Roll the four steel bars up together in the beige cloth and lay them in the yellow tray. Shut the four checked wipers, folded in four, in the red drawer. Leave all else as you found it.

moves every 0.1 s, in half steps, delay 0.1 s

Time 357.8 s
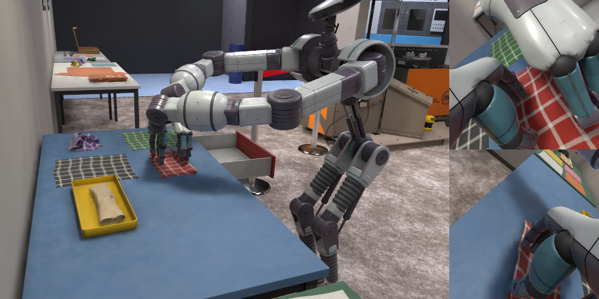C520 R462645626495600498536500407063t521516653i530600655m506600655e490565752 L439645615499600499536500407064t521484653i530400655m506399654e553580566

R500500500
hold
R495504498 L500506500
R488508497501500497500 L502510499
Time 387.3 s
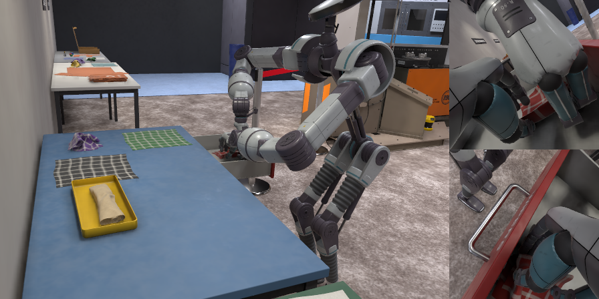C520 R531678732480588542532547418029t522533653i529582654m506583654e536565828 L510677721481588543532547418028t522467653i530418655m506418654e569619573

R509498473 L509498473
R510498475 L510498475
R510498475 L509500476497502499500
R509498476497500499500e480504481 L509500476
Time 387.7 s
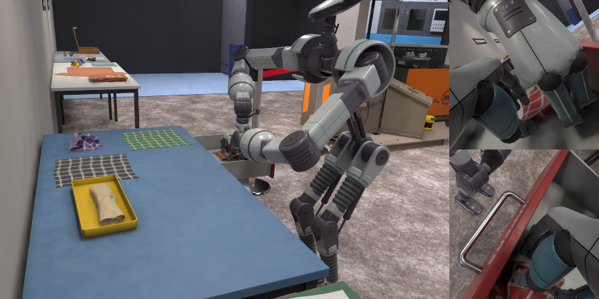C520 R533677726479588542532547418029t522533653i529582654m506583654e532567825 L513677716482589542532546417028t522467653i530418654m506418654e571617568

R509498476e478498482 L509498476
R509496476e481504483 L509498476499500498500
R507490477497500499500e488504488 L507488477496500497500
R505482478494500496500 L505482478494500496500
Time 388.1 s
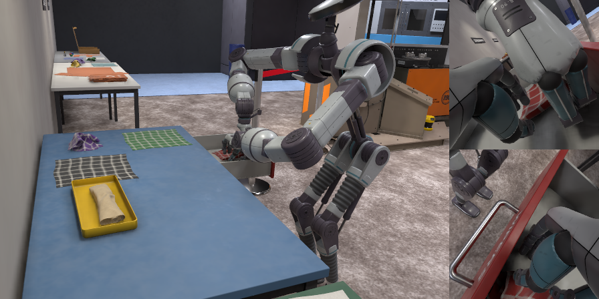C520 R535676721480589541532545417029t522533653i529582654m506583654e528567821 L515676711483589541532545417028t522467653i530418654m506418654e572613564

R500470478491500495500 L501472479490500498500
R500466480489500496500 L500466480489500496500
R500464480488500497500 L500460480489500496500
R497462479488500497500 L497460479488500494500
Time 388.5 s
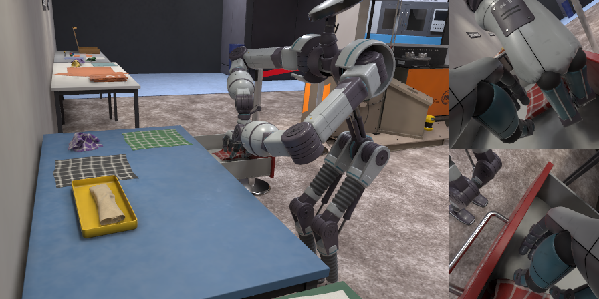C520 R535670716483593534534538414029t522533653i529582654m506583654e530565823 L515669706485593535534538414028t522467653i530418654m506418654e570606560

R489454481487500495500 L489456481487500495500
R479448483486500493500 L478450482484500494500e457420498
R473446486486500493500 L475446485484502494500
R471446485486500493500 L473444486484502494500
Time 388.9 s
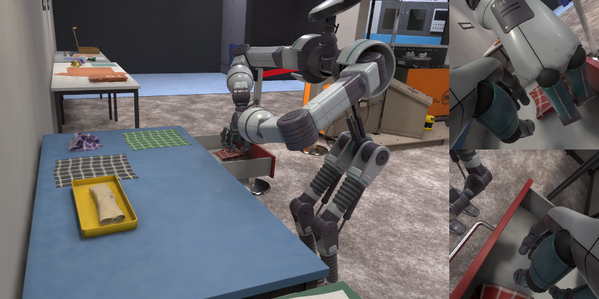C520 R532659712487596524535527410029t521533653i529582654m506583654e533561827 L511658701488596525535527410028t521467653i530418654m506418654e562590559

R471444485484500494500 L473444486486500493500
R475448485487500495500 L473446486486500493500
R485468492492500497500 L482466491
L495488498496500497500
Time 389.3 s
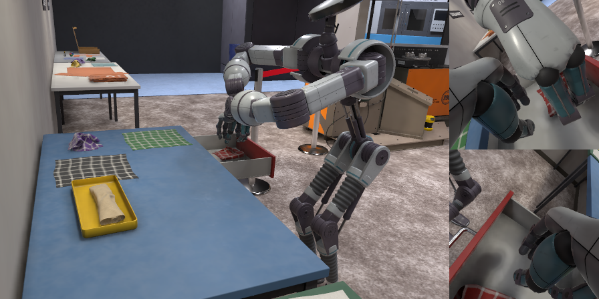C520 R527649708490598515536518408029t521533653i529582654m506583654e536559829 L506648698492598516535518408028t521467653i530418655m506418654e556576560

hold
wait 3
R502500499
hold
hold
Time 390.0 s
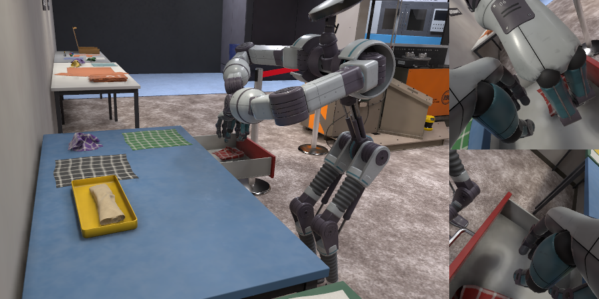C520 R527649708490598515536518408029t521533653i529582654m506583654e537559829 L506648698493599516536517408028t521467653i530418654m506418654e556576561

hold
R485478496495500498500t500496500i500504500m500504500 L491480471495500498500t500504500i500496500m500495500
R470458492489500496500t500492500i500508500m500507500e508482507 L482458444489500496500t500507500i500492500m500492500
R464448490487500495500t500489500i500510500m500510500 L480446430488500497500t500510500i500490500m500489500
R465450488487500495500t500489500i500511500m500511500 L483450431487500495500t500511500i500489500m500489500
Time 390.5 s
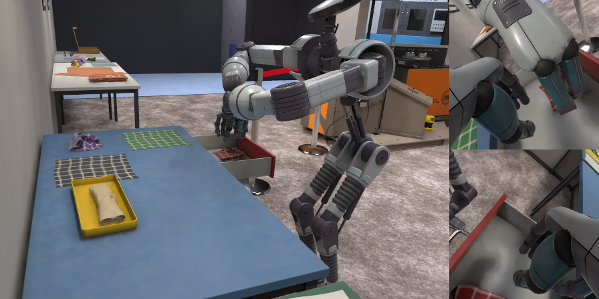C520 R523643707492599510536512408039t521528653i529588654m506588654e538556831 L504642690494599511536512408039t521471653i530412655m506412654e558566556

R464450489487500495500t500490500i500509500m500510500 L481450432486500493500t500510500i500490500m500490500e512434479
R462452489488502494500t500494500 L476450432486500493500
R452460483491508495500 L471460430489494496500
R441472473492516497500 L462472425492484497500
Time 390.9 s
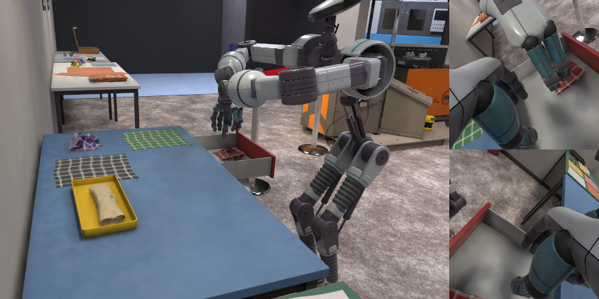C520 R513631703496600500534502406061t521517653i530598654m506599654e538555831 L499631673498600501538502408061t521482653i530401655m506401654e562555550

R426484464495524498500 L454484418497476499500e532480469
R416490458497530499500 L449490416500470500500e537484465
R413494457498532501500 L446494415500468500500e536490468
R413494457498532501500 L445496417500468500500e533494471
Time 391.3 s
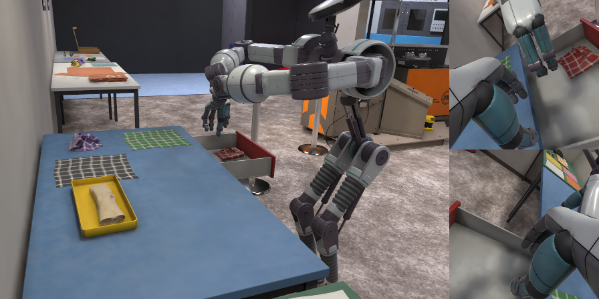C520 R496629694498600499514499401061t521517653i530598654m506600654e530554824 L489628655498600500556501417062t521483653i530401655m506400654e570552543

R413494457498532501500 L445494417501468502500e530492475
R413494457498532501500e457490461 L448496418501468502500e527494478
R413494457497534504500e459490460 L447496417501468502500e525496482
R413494457497534504500e460490457 L446494415499468503500e523496483
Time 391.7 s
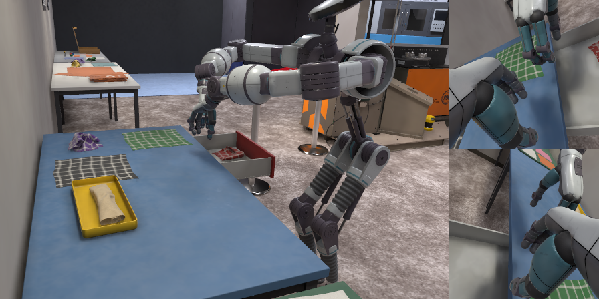C520 R480628686498600498493498400061t521517653i530598654m506600654e520552815 L479627639498600500572502431062t521483653i530401655m506400654e576550539

R415496456498532501500 L449496416499468503500e518498487
R413494457498532501500 L448494418501468502500e516496488
R413494457499532503500 L446494419501468502500e510496493
R415498456499532503500 L445500422499468503500e502500499
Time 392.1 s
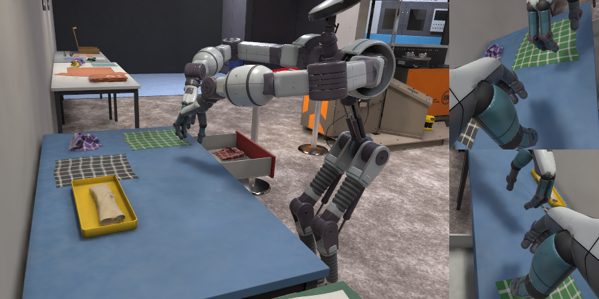C520 R462627676498600498469498405061t521517653i530599654m506600654e511551804 L468626620497600501587503450062t521483653i530401655m506400654e579550536

R415502452499532503500 L439502436499468503500e490502507
R416514449501530502500 L434514449500470500500e474508519
R415518447501530502500 L428518456497472499500e467510524
R415514447499530503500 L426514456497472499500e465506528
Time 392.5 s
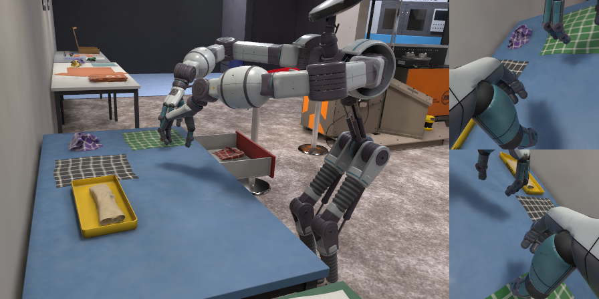C520 R441628664498600499446498416061t521517653i529599654m506600654e502550789 L453627605498600500597502474062t521483653i530401655m506400654e575551539

R420518447501530502500 L431518457498470501500e465510528
R417512446501530502500 L430514456498470501500e461508534
R419514446501530502500 L430516456498470501500e460510537
R417514446501530502500 L428516456498472501500e457512540
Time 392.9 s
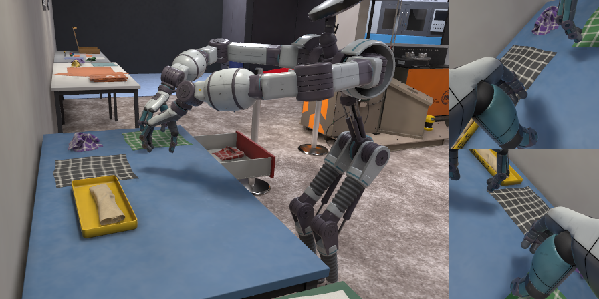C520 R426631654499600500431499428061t521517653i530599654m506600654e494551771 L440630596499600499600501494062t521483653i530401655m506400654e567553546

R417520446501530502500 L431522457497472499500e456516543
R414516445502530504500 L428516456497470499500e454514548
R417516446502530504500 L428516456498470501500e452516554
R417514446502530504500 L428516456498470501500e451516561
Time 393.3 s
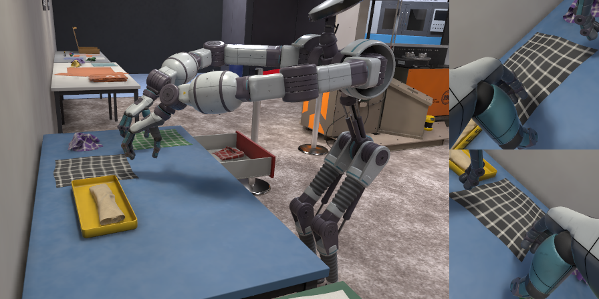C520 R406635640500600501415500447061t521517653i530599654m506600654e489555749 L423634584501600499598500518062t521483653i530401655m506400654e557557556

R418514448501530502500 L428518456498470501500e448520571
R424518452503528501500 L435518460497474499500e449522575
R452510469502518504500 L458512478496484502500
R483506488 L484504494496494502500
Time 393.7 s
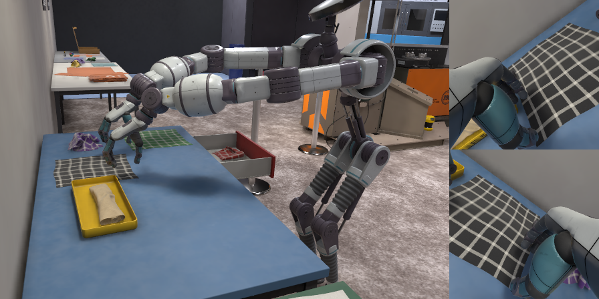C520 R391638630501600502407502463061t521517653i530599654m506600654e489559726 L411638576502600500593499536062t521483653i530401655m506400654e547561570

hold
R504496503 L503494505
hold
hold
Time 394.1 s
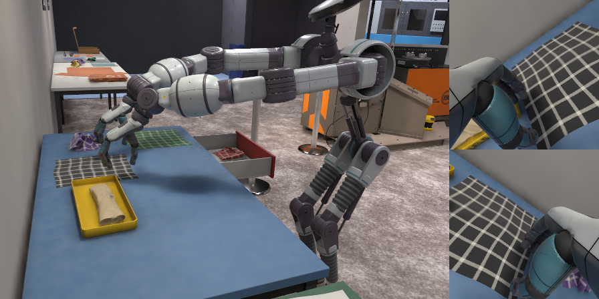C520 R391637631499600501407500464061t521517653i530599654m506600654e489559726 L411637576501600498593500536062t521483653i530401655m506400654e546561570

R496504497 L499506498
R496504497 L499504498
L500502500
R500500500
